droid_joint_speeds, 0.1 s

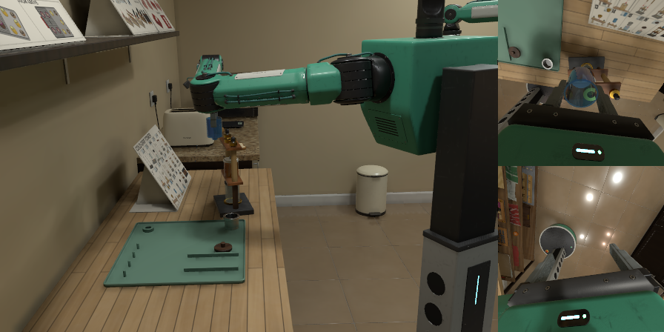R joints 17 115 -4 125 118 -87 30, 374 -445 1349, 0 0 -100, 0 -100 0, 110. L joints 81 52 -73 80 83 -99 90, 669 405 1202, 0 0 -100, 90 -45 0, 58. Torso joints 836. Camera -974 1066 1555, 86 -42 -29, -44 -90 -3

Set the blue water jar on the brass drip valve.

[0.00, 0.00, 0.00, 0.00, 0.00, 0.00, 0.00, 0.00, 0.10, -0.26, 0.06, 0.01, 0.01, -0.16, 0.27, 0.55, -0.001]
